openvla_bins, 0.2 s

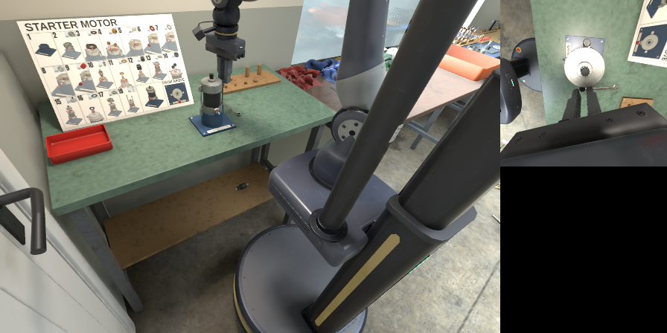R -80 -277 787, -10 72 68, -81 -46 37, 14. Base. Camera 1353, 9 -72 -69

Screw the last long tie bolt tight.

128 129 128 124 157 156 15 128 128 128
